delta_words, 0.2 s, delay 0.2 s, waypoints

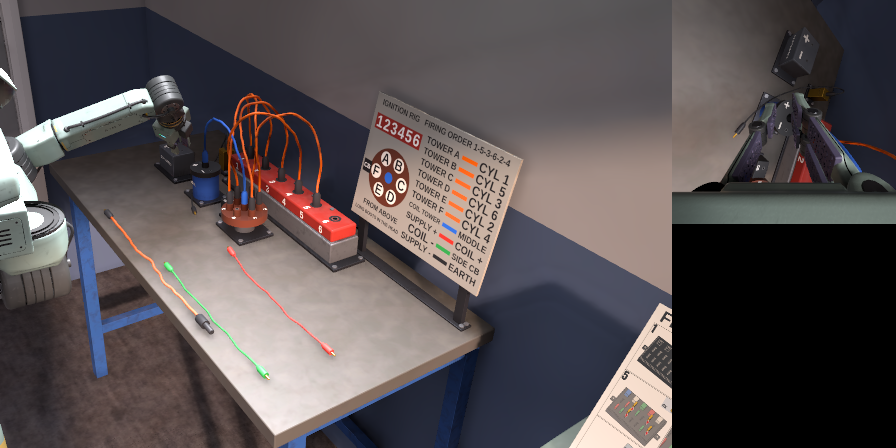R -355 729 1639, -4 76 65, 41 -58 70, 20. Base. Camera 909, 3 50 87, 100 -7 0

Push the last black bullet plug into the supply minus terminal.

R right 22 down 35 near 31 tipnear 13 cw 22 tipleft 11 B500500500
